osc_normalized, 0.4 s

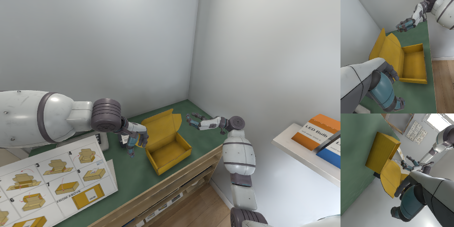R 680 -249 1062, 86 51 1, -51 86 7, 32, tips 21 31 153, 30 84 154, 6 84 154. L 493 80 1062, -19 14 -97, -81 53 24, 57, tips 21 -19 153, 30 -97 154, 6 -97 154. Base. Camera 150 -15 1529, 77 -14 -62, -18 -98 0

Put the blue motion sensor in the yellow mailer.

[0.000, 0.000, 0.000, 0.000, 0.000, 0.000, 0.46, 0.000, 0.000, 0.000, 0.000, 0.000, 0.000, 0.000, 0.000, 0.000, 0.039, 0.212, 0.288, 0.113, -0.090, 0.765, 0.04, 0.000, 0.000, 0.000, 0.000, 0.000, 0.000, 0.000, 0.000, 0.000, 0.000, 0.000, 0.000]
